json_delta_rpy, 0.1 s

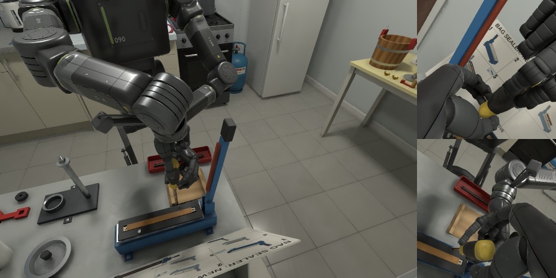R 544 -85 276, 17 -6 -98, -92 34 -18, 52, tips 15 13 125, 24 80 125, 6 80 125, -10 40 66, -21 39 59. L 543 -82 202, 63 -75 -20, -75 -65 8, 20, tips 15 -29 124, 23 -63 124, 6 -65 125, -10 -43 56, -22 -42 51. Base. Camera 877 -176 659, -63 38 -68, 52 85 -1

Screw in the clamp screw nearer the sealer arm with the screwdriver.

{"right": {"position": {"x": -0.2, "y": -0.1, "z": -1.1}}, "left": {"grip": 0.05}}
